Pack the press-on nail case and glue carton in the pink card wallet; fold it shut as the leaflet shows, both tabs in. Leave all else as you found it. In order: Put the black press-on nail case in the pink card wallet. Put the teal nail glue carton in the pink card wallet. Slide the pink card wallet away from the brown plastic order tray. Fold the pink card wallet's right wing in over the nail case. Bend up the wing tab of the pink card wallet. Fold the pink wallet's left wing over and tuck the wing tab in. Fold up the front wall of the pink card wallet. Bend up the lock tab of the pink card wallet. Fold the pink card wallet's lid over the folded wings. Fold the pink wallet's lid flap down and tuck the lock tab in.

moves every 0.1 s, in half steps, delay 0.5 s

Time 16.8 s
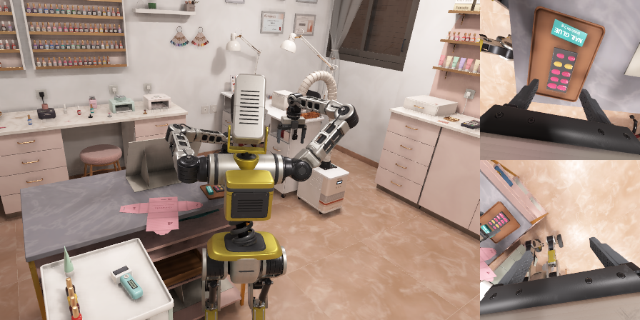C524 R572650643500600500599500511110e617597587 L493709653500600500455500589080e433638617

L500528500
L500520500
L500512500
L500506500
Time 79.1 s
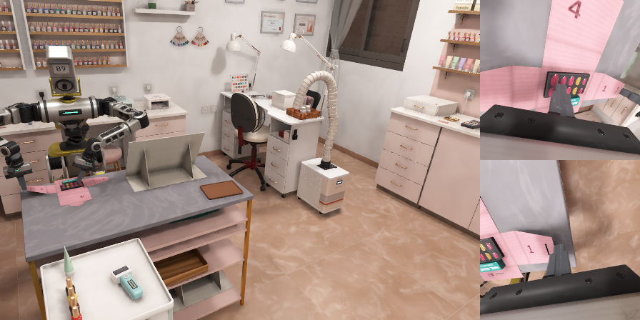C524 R246718616510599506416512447000e174647634 L298721644461589475425454453000e368651707

R538486522507500489500e510498492
R534504521504500493500e513504489
R527522517503500495500e515508491
R518552511503500497500e515516491
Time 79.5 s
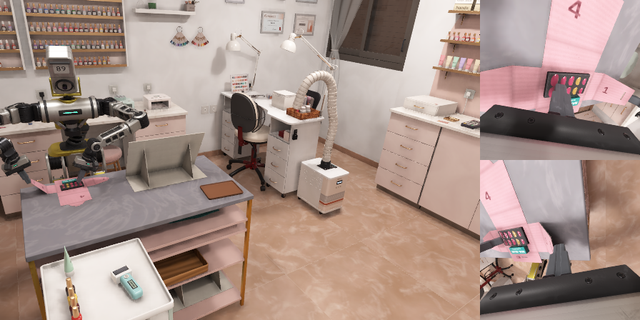C524 R251711619531593519421536450000e169648637 L298721644461589475425454453000e368651707

R513570507503500495500e516524492
R514544510507500489500
R516500510510500484524
R515486508514500479500
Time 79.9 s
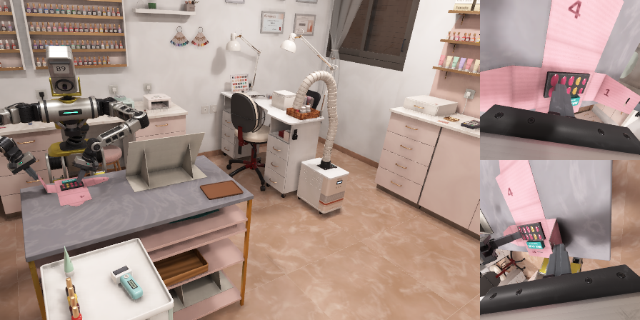C524 R259709624539589524425546453000e171648635 L298721644461589475425454453000e368652707

R513494507514500477529
R513504507514500479500
R516506510513500481504
R520506511509500488500
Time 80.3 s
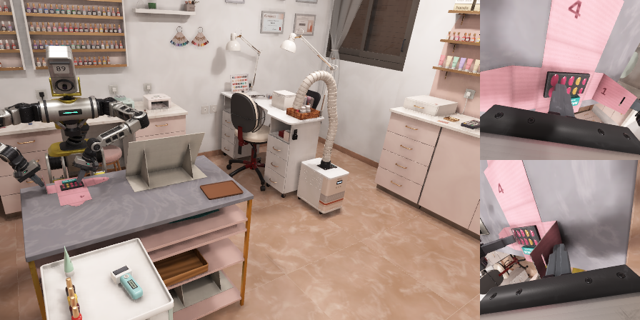C524 R263719626543586527427551454000e174651634 L298721644461589475425454453000e368651707

R523504514503500495485
R530494520497500503500
R535486523493500513500
R531488518490500516505
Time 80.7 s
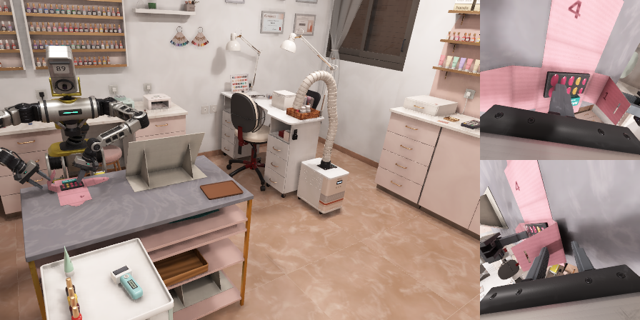C524 R265717628556575535437566460044e172654636 L298721644461589475425454453000e368651707

R520494511487500517510e531476481
R513498507487500517500e527474484
R511498507489500518496
R507502504490500516500
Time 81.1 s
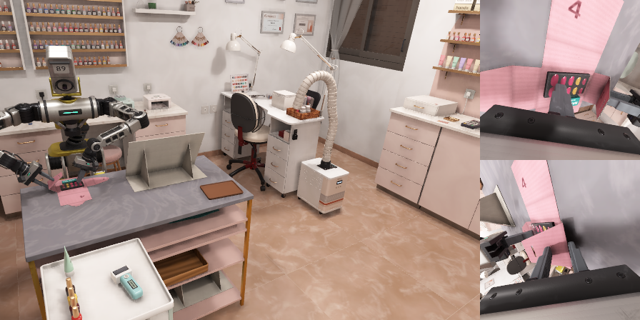C524 R271718631560571537440570462033e174656634 L298721644461589475425454453000e368651707

R504504501490500516495
R500506498489500518500
R500508498489500518495
R500508500490500516500
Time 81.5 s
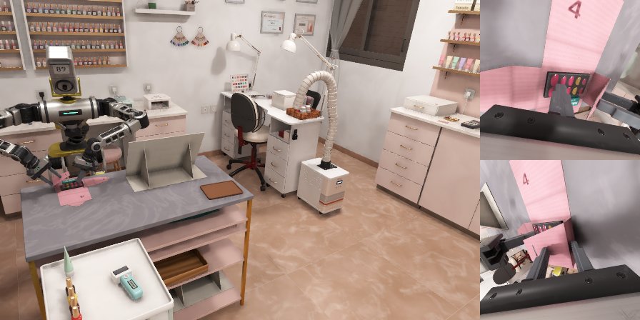C524 R276716634550581531432559457044e180652630 L298721644461589475425454453000e368652707

R498506500490500516500
R498506500490500514500
R499506498493500513500
R499508498496500509500
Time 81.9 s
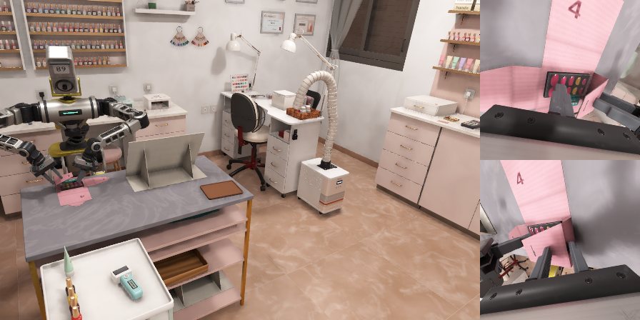C524 R276716635539589524425546453035e186648628 L298721644461589475425454453000e368652707

R500510498
R500510498500500502500
R500508500
R500508500
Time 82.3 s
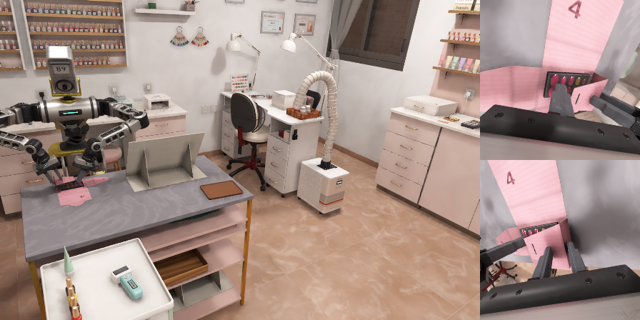C524 R276717635528594517420533450030e192646626 L298721644461589475425454453000e368652707

hold
R500508500500500502500
hold
hold
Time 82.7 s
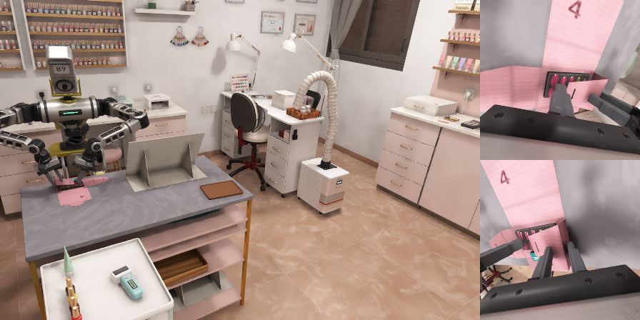C524 R276719635524596515419528449030e194645625 L298721644461589475425454453000e368652707

hold
hold
R499510498504500493500 L507492506503500497500
R497512497510500484500 L514476512503500495500
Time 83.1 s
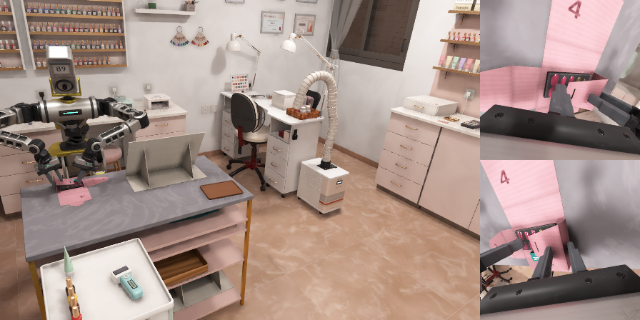C524 R276719635524596515419528449030e194645625 L298721644461589475425454453000e368652707

R495514497513500483500 L532474522510500486500
R495514497510500484500 L551488537516500475500
R495512497506502491500 L561498546520500470500
L562502548520500468500
L562504548520500468500e498466501
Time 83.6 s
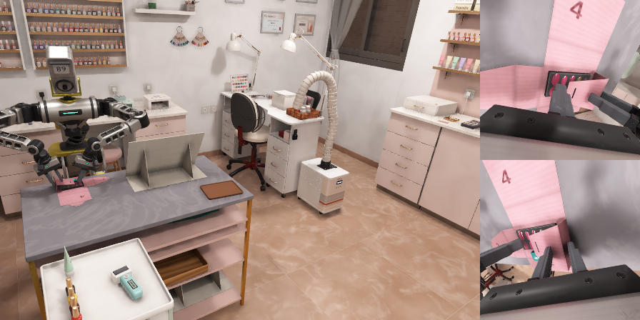C524 R276719635528594517420533449030e193646626 L299720645462590476424455452000e368651707

L561504546520500468500e498466501
L561504546522500468500e493472496
L561506546522500468500
L557514543520500470500
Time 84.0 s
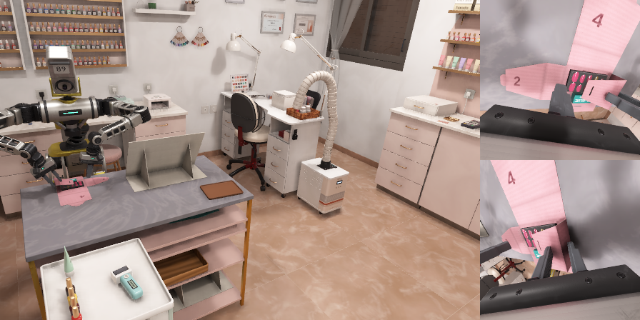C524 R276720634538590523424544452030e187650628 L310717653479597487418475448000e370644709

L548524539516500475500
L531530524510500484500
L514534510
L504526501502500499500
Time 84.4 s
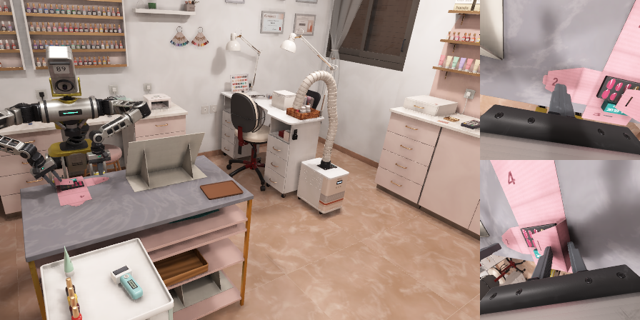C524 R276720634538590523424544452030e186650628 L324718663503600502416504447000e370637710

L500514498
L498508500
L498508500
hold
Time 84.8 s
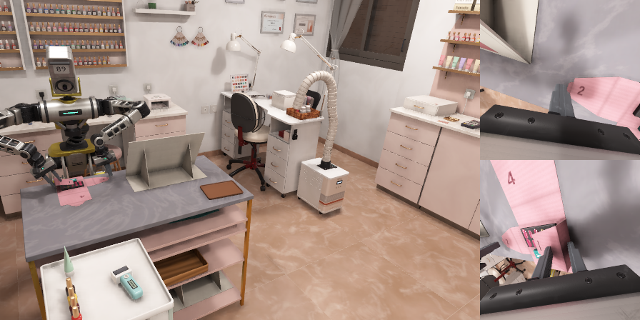C524 R276720634538590523424544452030e186650628 L333723670518598511418522448000e369637709

hold
hold
hold
hold
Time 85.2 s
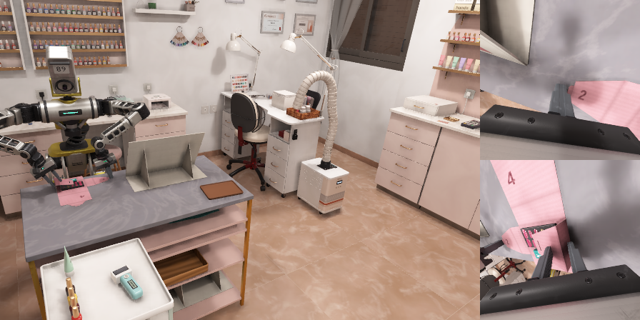C524 R276720634538590523424544452030e186650628 L333726670519597512418522448000e368639708

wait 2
R499516498 L499504496500502500500
R499518498 L498502491
R497520497 L495502488
L494502492
R496520499499500504500 L493502494
L495500495
L495498495
L495496495
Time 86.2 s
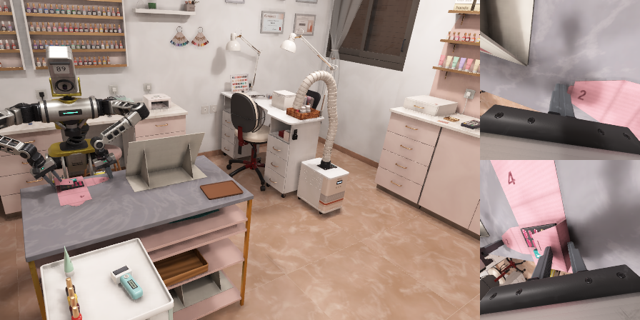C524 R276720634538589523424545452030e186650628 L332726670519597512417523449000e368639707

L495494495
L495494495
L495494495
hold
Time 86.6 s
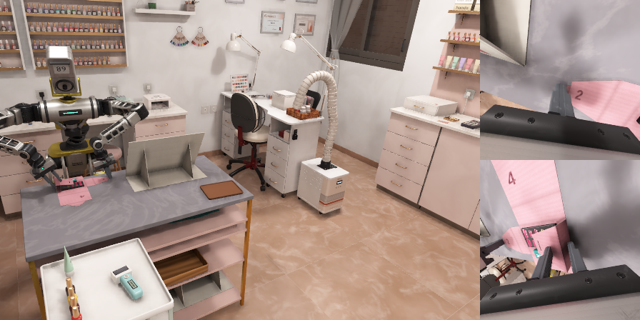C524 R276720634539589524425545452030e186650628 L332726669520597512417523449000e367639706

L493500494
L492502492
L490502491
L490502491
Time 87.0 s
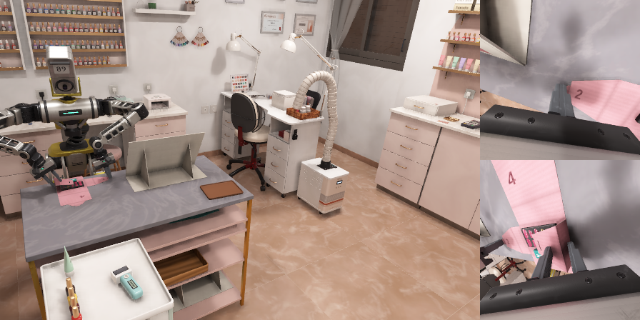C524 R276720634539589524425545452030e186650628 L332725669520597512417523449000e367639706

L490504491
L492506492
L492504492500500502500
L492502492497500503500
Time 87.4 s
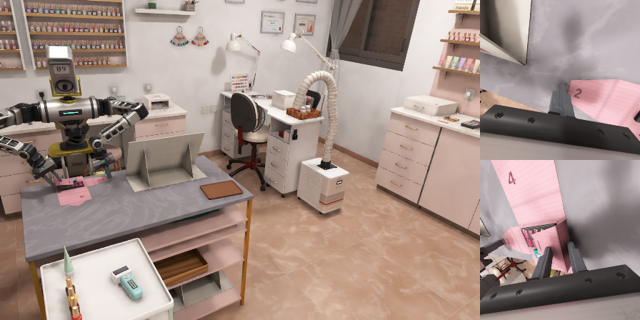C524 R276720634539589524425545452031e186650628 L331725668520597512417523449000e367639706

L493502494496500507500
L495504497496500507500
L497504497497500505500
hold
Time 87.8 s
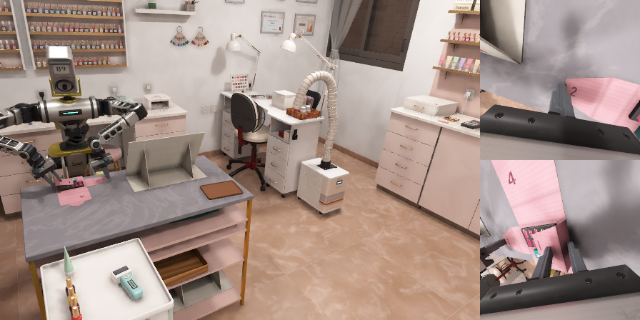C524 R276720634539589524425546452030e186650628 L329725667519597512417523449000e366639704

L502496499
R498518500 L502490499
L508488502500500502500
R498514500 L513490505496500507500
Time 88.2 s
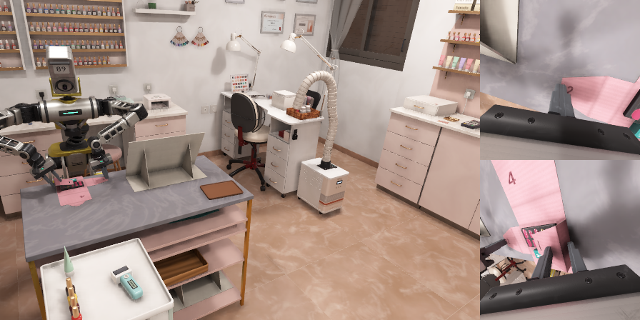C524 R276720634539589524425545452031e186650628 L327726666515598509416518448000e367640705

R498512500e511496497 L517498508493500511500
Re509490496 L516508510493500511500
R498510500 L511518507496500509500
L504520501496500507500
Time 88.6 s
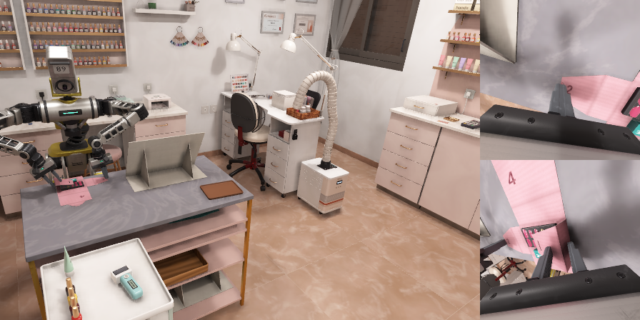C524 R276720634539589524425545452030e186650628 L328724666514599509416517448000e367639706

L500514498
L498506500498500501500
hold
hold
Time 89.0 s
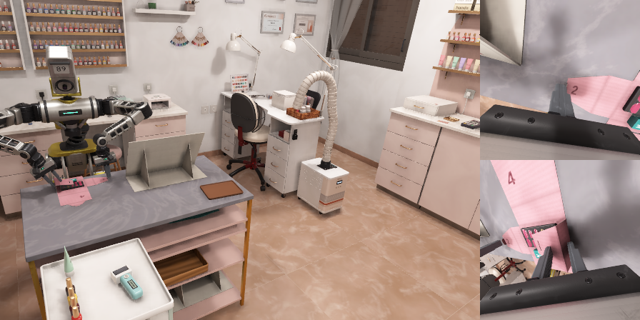C524 R276720634538589524424545452030e187649628 L331724668507600504415508447000e373640714

hold
hold
hold
L498502500499500506500
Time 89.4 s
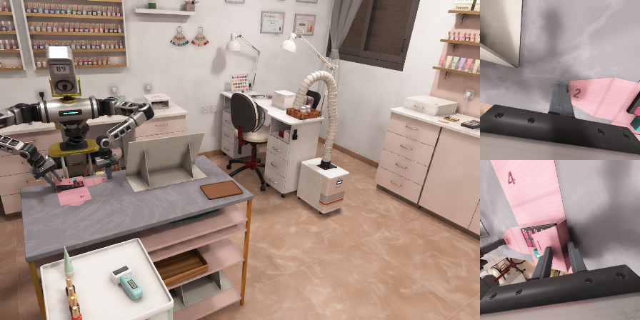C524 R276720634538590524424545452030e187648628 L331726668505600502415505447000e373641715

L496502499496500509500
L495502497496500507500
L493500496
L495500497
L497500497
L497498497
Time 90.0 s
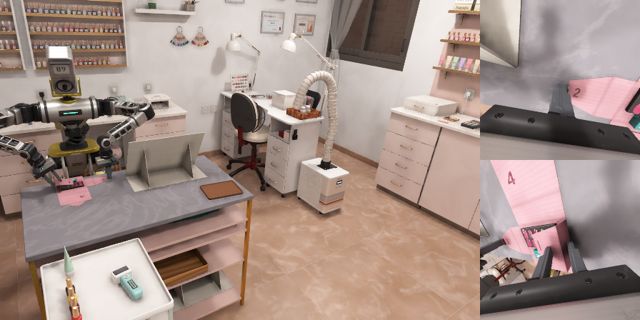C524 R276720634538590524424545452030e187648628 L331727668502600501415502447000e374642716

L497494497e499490498
L497486497
L495482495498500501500
L493478494494500509500
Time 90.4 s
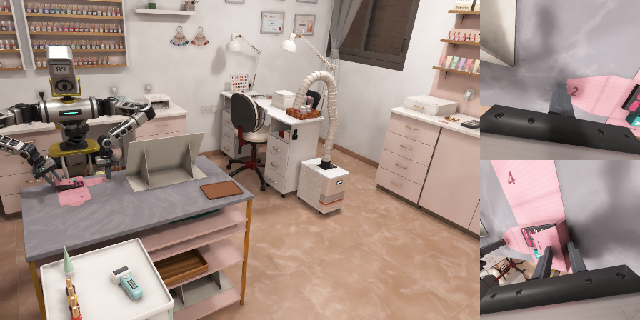C524 R276720634538590523424545452030e187648628 L330726668500600500415500447000e374642716

L491476494489500518500
L488474491486500523500
L484472488483500527500
L481472485481500528500
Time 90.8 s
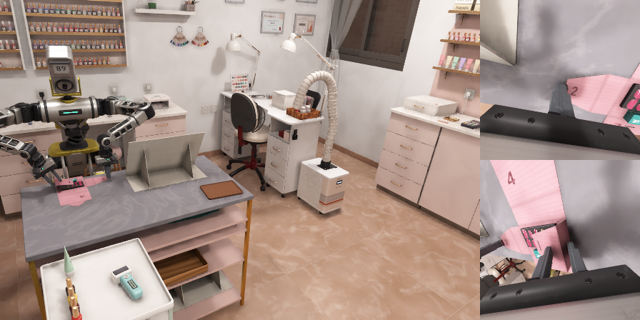C524 R276720634538590523424544452030e187648628 L330724668500600500415500447000e374641716

L477474484481500528500
L474476481483500527500
L472482481486500525500
L468488478487500517500
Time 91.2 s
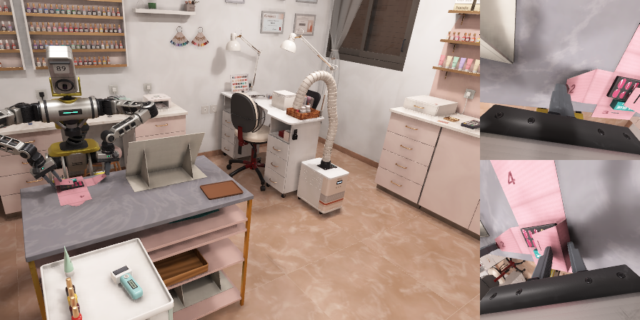C524 R276720634538590523424544452030e187648628 L328719667488599493416486447000e377640722

L468494478493500511500
L472510481496500507500
L477526484497500505500
L484538488497500503500e493514480
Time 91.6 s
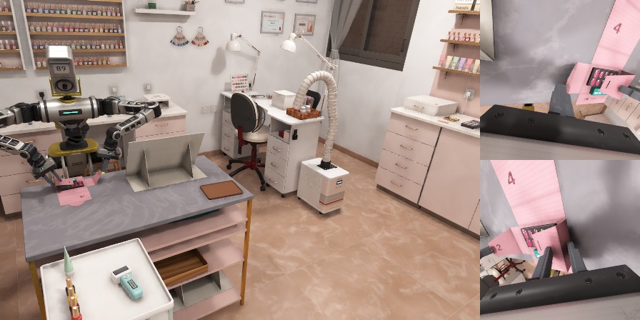C524 R276720634538590523424544452030e187648628 L323713664468593480421463451000e381643731

L491542494497500505500
L490518491493500511500
L484490488490500516524
L484484488486500521500
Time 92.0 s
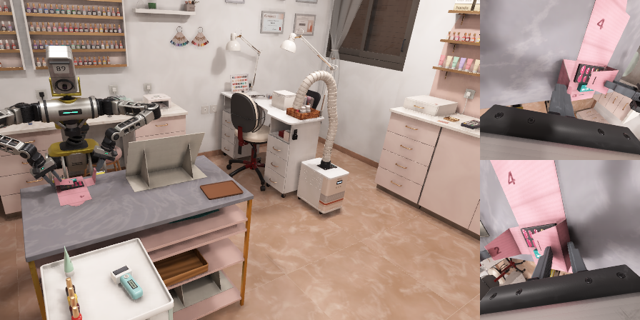C524 R276720634538590523424545452030e187648628 L317713660461589476425454453000e380645730

L487494493486500523526
L488502491486500521500
L484506488487500519504
L481506487490500514500
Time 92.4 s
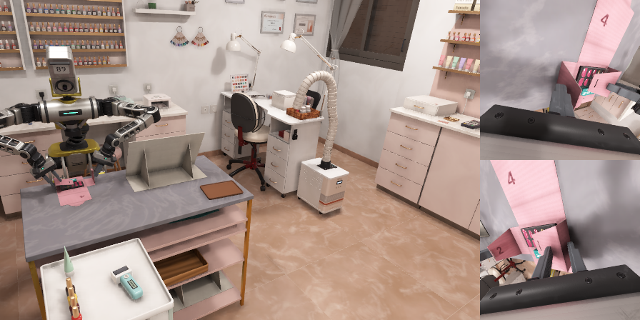C524 R276720634538590523424544452030e187648628 L314718658455585472428447455003e380649728

L477504486497500505485
L468494480503500495500
L463486476509500488500e482468438
R500508500503500495500 L468490480513500483500e479458435
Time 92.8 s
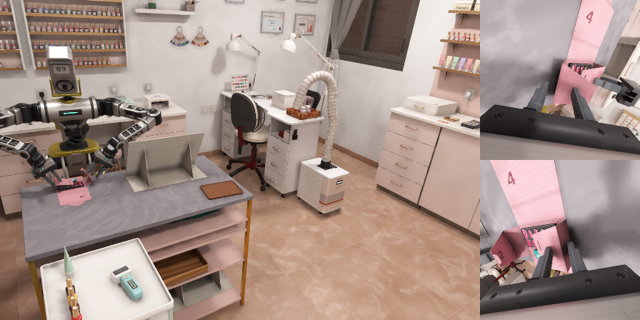C524 R276720634538590523424544452030e187648628 L311717656442574464438432461048e381654733

R502504500507500489500 L479498485513500481500
R502500500 L490502491508500483500
R502496500 L495502495504500491500
R502494500499500504500
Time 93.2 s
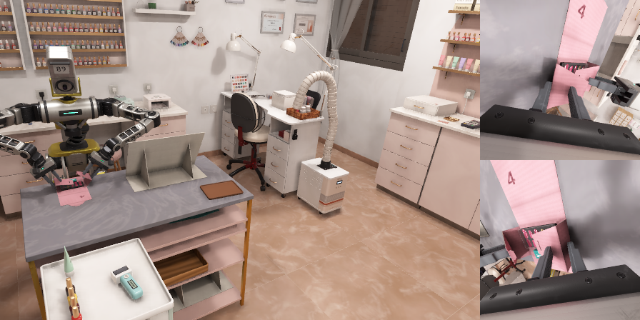C524 R276720634538590523424544452030e187648628 L305716653442572463439431462034e380656729

R502492500497500505500
R500492500497500505500
R500492500497500505500
hold
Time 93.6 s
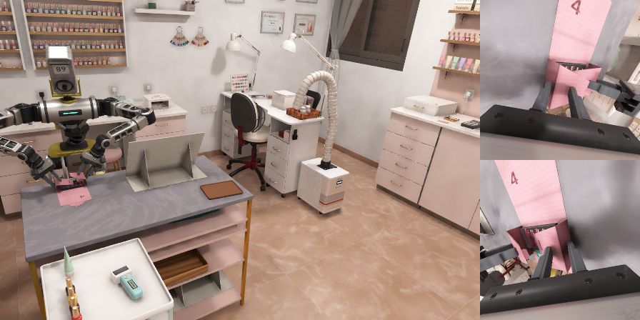C524 R276720634542587526426550454030e185650628 L301716650451582469431442457033e375649718

hold
hold
hold
hold
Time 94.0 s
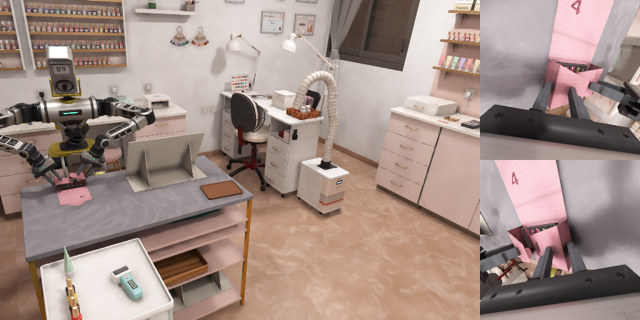C524 R276718634539589524425546453030e186648628 L301716650452582470430443457034e375649717

hold
hold
L498502500
L498504500
L498506500
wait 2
L500502500
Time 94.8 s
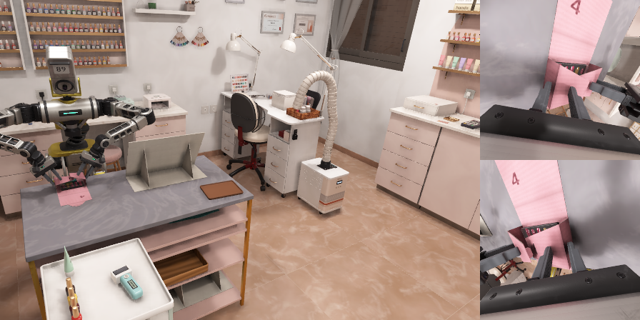C524 R276717634538589524424545453030e187648628 L301716650451582469430443457034e375649717

hold
hold
hold
hold
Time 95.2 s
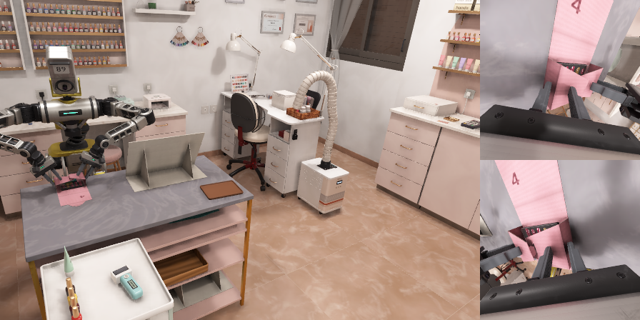C524 R276717634538589524424545453030e187648628 L301716650451582469431443457034e375649716

hold
L502500500
L503502503
L505502503
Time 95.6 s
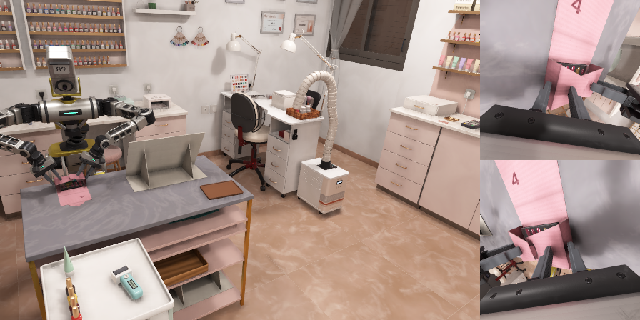C524 R276717634538589524424545453030e187648628 L301717650451582469430443457034e375649716

hold
hold
L500502500
L498504500
hold
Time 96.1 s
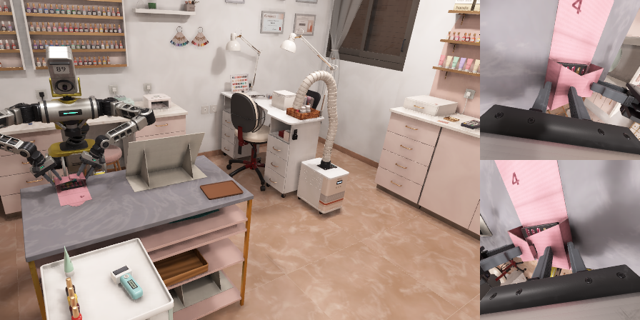C524 R276717634538589524424545453030e187648628 L301717650451582469430443457033e375649717

L498504500
L498504500
L498504500
L500504500
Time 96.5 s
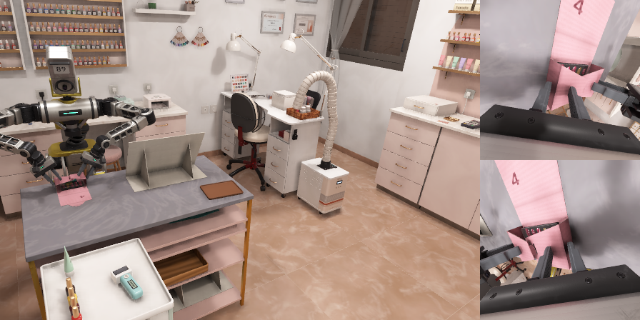C524 R276717634538589524424545453030e187648628 L302717650451582469431443457033e375649717

hold
L500502500
hold
hold
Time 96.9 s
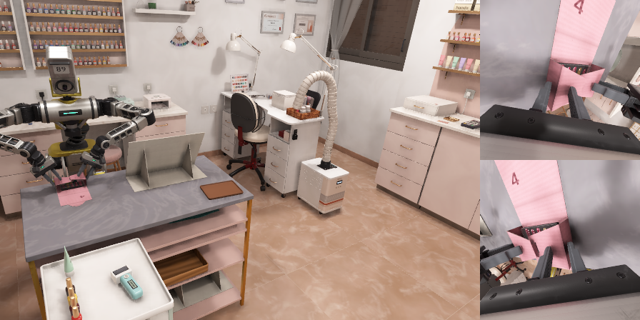C524 R276717634538589524424545453030e187648628 L301718650451582469431443457034e375650717

hold
hold
hold
hold
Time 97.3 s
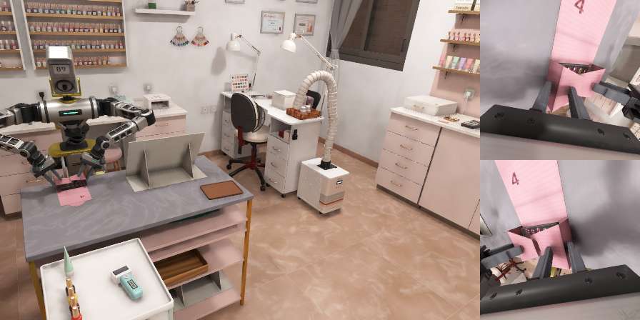C524 R276717634538589524424545453030e187648628 L301718650451582469431443457034e375650717

L498500500
L497500497
hold
L499502498500500500497
L498500500500500500496
hold
L498502500
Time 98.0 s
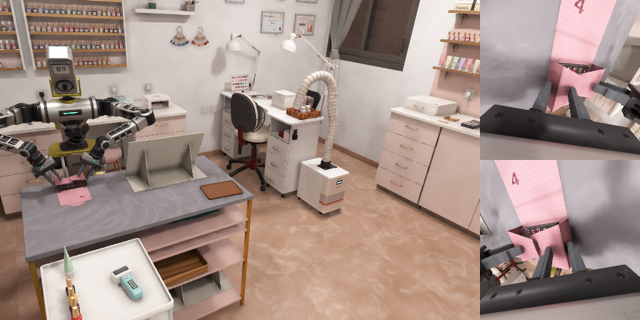C524 R276717634538589524424545453030e187648628 L301718650451582469431443457034e375650717

L498502500500500500503
hold
hold
hold
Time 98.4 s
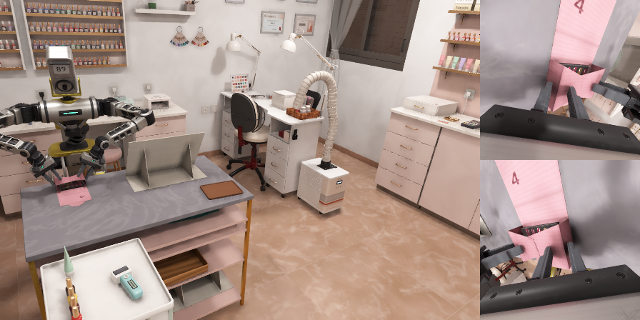C524 R276717634538589524424545453030e187648628 L301718650452582470430443457030e374650716

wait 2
L504494501
R500498500 L505484505
R498492500 L507470514501498494500
R497484497500500500509 L506462524503498488506
R498470491497500503500 L493472535505498479500
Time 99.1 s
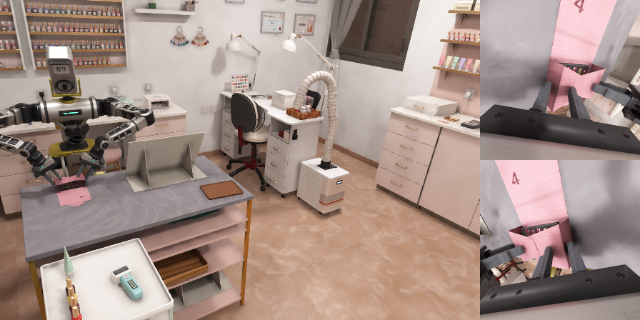C524 R276717634538589524424545453030e187648628 L301718650452582470430443457033e374650716

R505460487493500511522 L480488540508496469504
R525470483487500519500 L471498540507494465500
R542488481484500525523 L471502540507494465505e453454441
R549498483483500529500 L468506537504494466500e442460434
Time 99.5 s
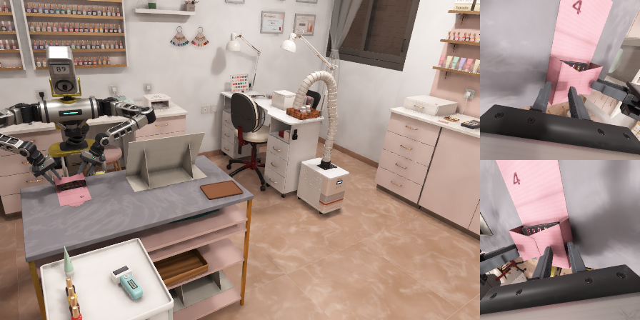C524 R276716634538589524424545453032e186648628 L302713652454584470429445456033e375647717

R551500484480500530522 L461512534502494466500e426470424
R553500486481500528500 L453524525500496465500
R550506488483500527504 L445534515496496466500
R542524496487500517500 L436544509491496469500
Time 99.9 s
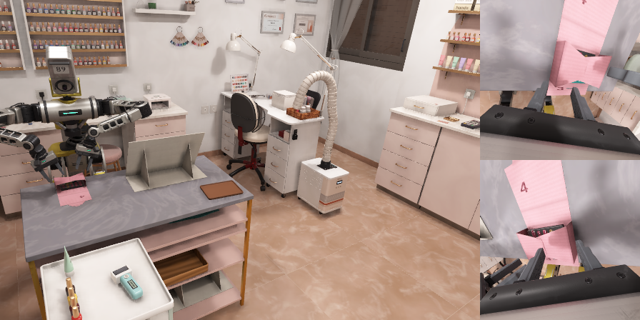C524 R279710631529594518420534450075e191643626 L297711660475593473420465451049e371638712

R533540506494500509500 L435550503489498470500
R518548511497500503500 L451548500491498477500
R508548508 L472542497493500488500
R503544505 L491534496497500495500
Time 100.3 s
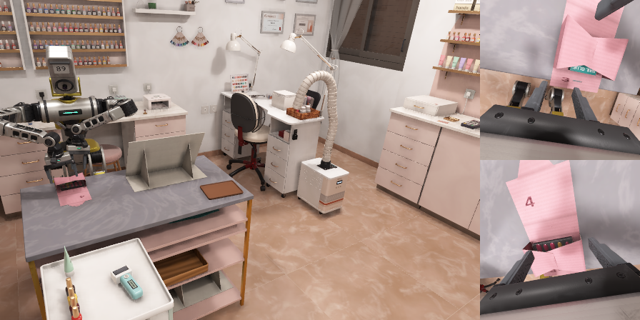C524 R290710628507600505416508447110e214637624 L288715667502596473416487448049e355631696

R499538504 L499526496e497530497
R497526505 L500514498
R499514504 L502504500
R500506502
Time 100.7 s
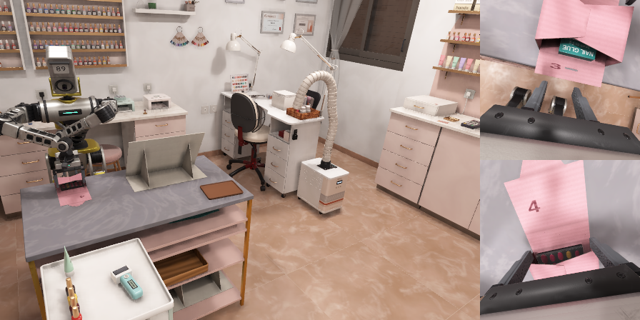C524 R296720629500600500415500447110e229641625 L276726667521591466415500447049e327639680

R500506502
R500506502
R500506500
hold
